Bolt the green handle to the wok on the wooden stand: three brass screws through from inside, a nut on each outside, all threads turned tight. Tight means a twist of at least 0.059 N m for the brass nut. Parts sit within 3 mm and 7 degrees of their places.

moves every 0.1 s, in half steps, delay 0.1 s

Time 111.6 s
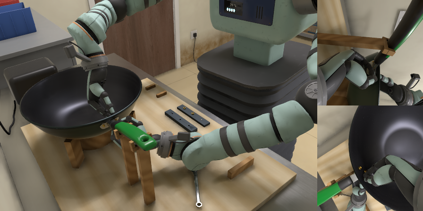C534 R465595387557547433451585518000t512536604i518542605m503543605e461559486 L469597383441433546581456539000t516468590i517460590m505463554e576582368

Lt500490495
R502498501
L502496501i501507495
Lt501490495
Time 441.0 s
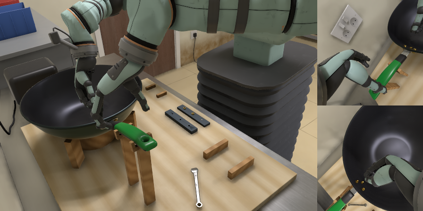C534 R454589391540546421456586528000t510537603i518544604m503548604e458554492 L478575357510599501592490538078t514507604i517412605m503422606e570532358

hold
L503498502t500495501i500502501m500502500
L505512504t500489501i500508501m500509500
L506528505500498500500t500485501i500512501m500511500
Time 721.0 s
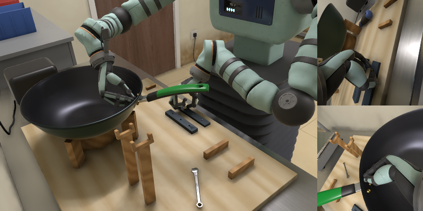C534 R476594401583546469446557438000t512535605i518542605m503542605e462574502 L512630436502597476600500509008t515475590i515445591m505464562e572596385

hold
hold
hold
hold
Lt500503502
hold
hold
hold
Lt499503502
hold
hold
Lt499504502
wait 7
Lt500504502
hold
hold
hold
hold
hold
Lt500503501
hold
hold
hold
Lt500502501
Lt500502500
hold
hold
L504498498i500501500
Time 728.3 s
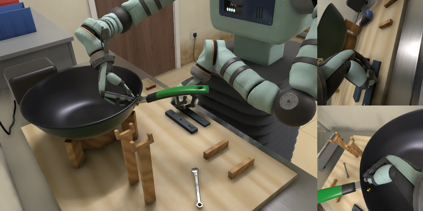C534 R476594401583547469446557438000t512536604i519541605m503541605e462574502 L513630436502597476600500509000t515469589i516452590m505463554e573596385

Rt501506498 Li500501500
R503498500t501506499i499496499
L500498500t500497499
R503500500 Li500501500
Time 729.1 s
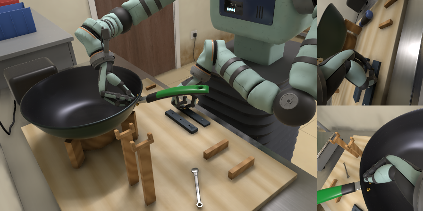C534 R476594401583546469445557438000t511536605i518541605m503541605e462574502 L513630436502597476600500509000t514469590i516453590m505463554e573596385

Rt502509497
Rt502509497m501497499
Rt502509497i499494498 Lt501497499
Rt502508498i499495498m500498499
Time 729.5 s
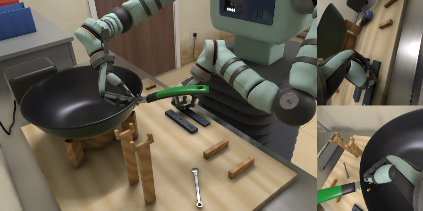C534 R476594401583546469445557438000t511536605i518541605m503541605e462574502 L513630436502597476600500509000t514469590i516453590m505463554e573596385

R502500501t501502499i499500500m500502500
Rt501495499i499507500m500508500
Rt501492499i500512501m500509500
Ri500511501m500509501 L500500500500502500500
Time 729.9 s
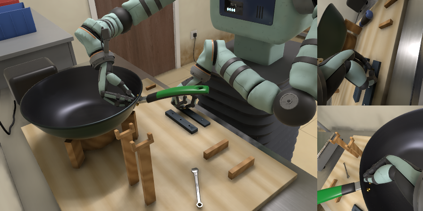C534 R476594401583546469446557438000t512534605i518544606m504544605e462574502 L513630436502597476600500509000t514469590i516453590m505463554e573596385

Ri500508499m500506500
Ri499504499m500502500 L500500500500500500500
Ri499503499
Ri500500501
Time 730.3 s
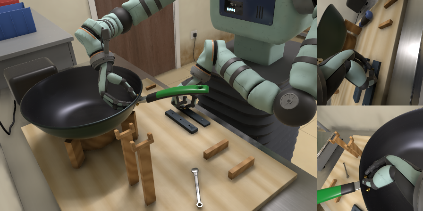C534 R476594401583547469445557438011t512528604i518553605m503551605e462574502 L513630436502597476600500508000t514469590i516453590m505463554e573596384

R500496500i500498500
R500496500500502500500i500497500
R500496500t501502500i500499500m500499500
R500496500500502500500t501506498i500498499m500498499
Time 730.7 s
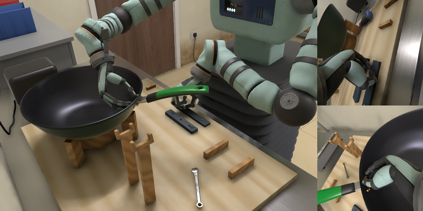C534 R476594401583546469445557439011t512528604i517551605m503551605e462574502 L513630436502597476600500508000t514469590i516453590m505463554e573596384

Rt500500501i500500501m500499500
R503498500
Rt499497501i500500501m500501501
hold
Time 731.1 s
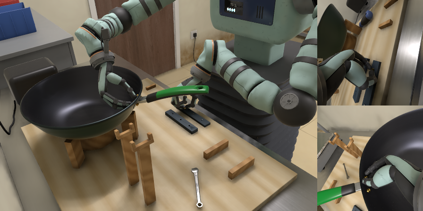C534 R476594401583546468445557439009t513529605i517551606m503550605e462574502 L513630436502597476600500508000t514469590i516453590m505463554e573596384

hold
R503498500t500499500
R503500500
hold
Rt500499500
Ri500501499
Rt500499500
Rt500502500i500496500m500497500
Rt500504500i500496500m500494499
Rm500494500
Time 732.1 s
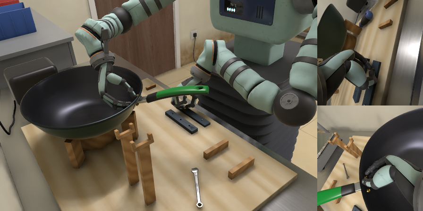C534 R476594401583546468445557439010t513528604i517550605m503550606e462574502 L513630436502597476600500508000t514470590i516453590m505463554e573596384

Rt500505500i500494500m500495500
Rt500505500i500495500m500496500
Ri500497500
Rt500502500i500497499m500499500
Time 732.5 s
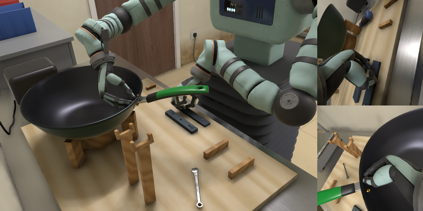C534 R476594401583546468445557439000t513533605i518546606m503544606e462574502 L513630436502597476600500508000t514470590i516453590m505463554e573596384

Rt500504498i500495498m500499499
Rt500505498
Rt500506498i499494498m500497499 Lt502496499
hold
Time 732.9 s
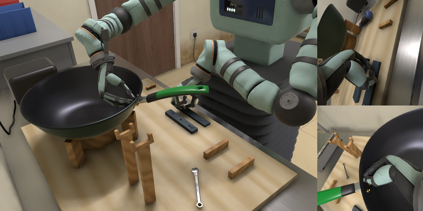C534 R476594401583546468445557439000t513534604i518543605m503543605e462574502 L513630436502597476600500508000t514470590i516453590m505463554e573596384

hold
hold
hold
hold
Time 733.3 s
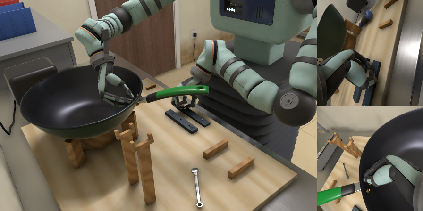C534 R476594401583546468445557439000t512535604i517543605m503541605e462574502 L513630436502597476600500508000t514470590i516453590m505463554e573596384

R506498499
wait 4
L500496500
L500492500
L500482500t500496499
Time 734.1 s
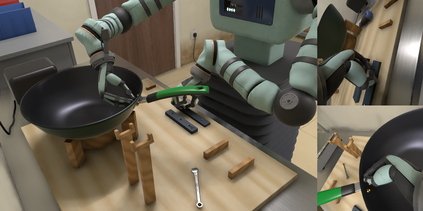C534 R476594401583546468445557439000t512535604i517543605m503541605e462574502 L513630436502597476600500508000t515470590i516453590m505463554e573596384

L502474501
L505474504507496498500t500497499i500502500
L507478508516492495500
L507488510525490494500t500498501i500503501m500501508
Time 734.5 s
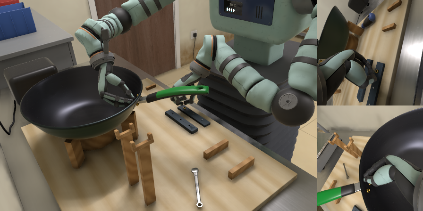C534 R476594401583546468445557439000t512535604i517543605m503541605e462574502 L513626436503598478600499509000t515466589i516454590m505463554e572597385

L507496510530488490500i500503501
L509498512533488490500t500500501i500501500e512504494
L507496510526490492500t500499499i500502499m500499502
Lt500498499m500499498
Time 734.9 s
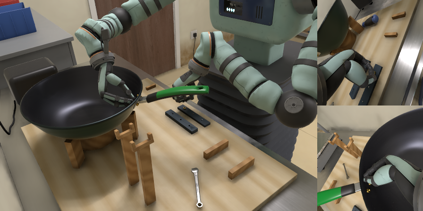C534 R476594401583546468445557439000t512535604i517543605m503541605e462574502 L514625440511599500598489517000t515465590i516455592m505464562e575598385

L504498501503498500500t500497499i500503499m500500497
Lt500498499
R503496500 Lm500500498
hold
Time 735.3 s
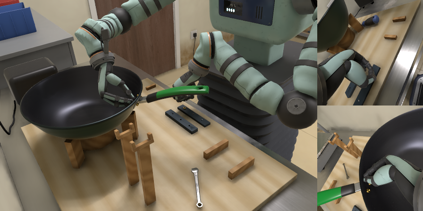C534 R476594401583546468445557439000t512535604i517543605m503541605e462574502 L514625440512599506597487519000t515465590i516456592m505464559e576599385

Lm500499498
Lm500500499
R504498501
Rt501503499i500496499
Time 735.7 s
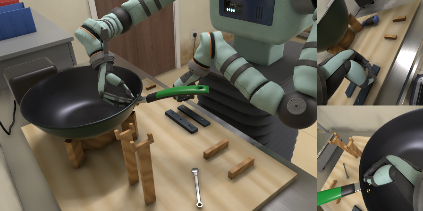C534 R476594401583546468445557439000t512535604i517543605m503541605e462574502 L514625440512599506597487519000t515465590i516456592m505463557e576599385

R506498499 L500498500493504502500t500500499i500500499m500500501
R507498498t501504499 L498498499484508505500t500504500i500496500m500500502
R508498499t501505498i500495498 L500500497476510509500t500507501i499493500m500499503
Rt501506498 L498500496471512511500t500507501i499493500m500499503
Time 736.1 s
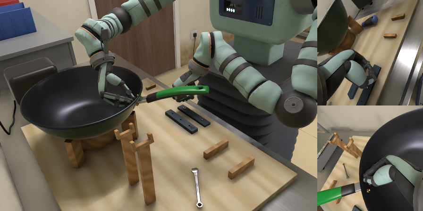C534 R476594401583546468445557439000t512534604i518542605m503541605e462574502 L513625440510599497598491516000t514467590i516454591m505463559e574598385

L498500496471512508500m500500502
Rm500499500 L500500497474510508500
L500500497484506505500m500500501
Lm500500501
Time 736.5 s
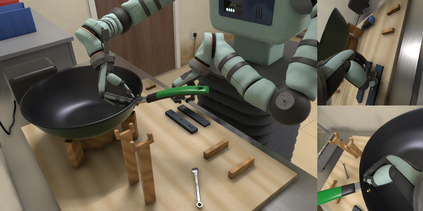C534 R476594401583546468445557439000t513535604i518542605m503540605e462574502 L512626438502597476600500508005t514473591i515448591m505463561e571597387

hold
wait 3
L506496499
hold
L504498498
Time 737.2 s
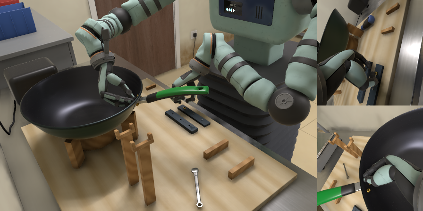C534 R476594401583546468445557439000t513535604i518542605m503540605e462574502 L512625438503597476600499508005t514473591i515448591m505463562e571597387

hold
hold
L505508496500500503500
L506518492
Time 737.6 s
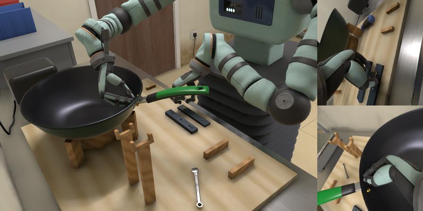C534 R476594401583546468445557439000t513535604i518542605m503540605e462574502 L512626438502597476600500508005t514473591i515448591m505463562e571597387

L506518492
L504512495
hold
L503500500
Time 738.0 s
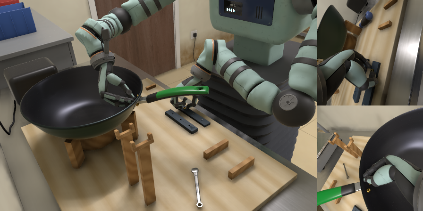C534 R476594401583546468445557439000t513535604i518542605m503540605e462574502 L513630437501597476600501508005t514473591i515448591m505463562e573597385

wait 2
Lt500495500i500504501
L503498500
Li500505500
Lt501502500i501505500
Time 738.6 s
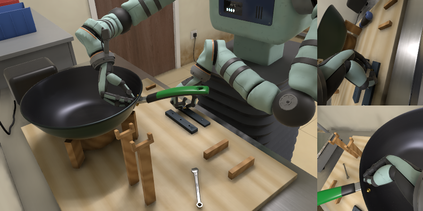C534 R476594401583546468445557439000t513535604i518542605m503540605e462574502 L513630437501597476600501508002t514470591i515450592m505463562e573597385

Li501505500
Lt500502500i500505500
Lt500498499i500501499
Lt500495498i500502498m500500498
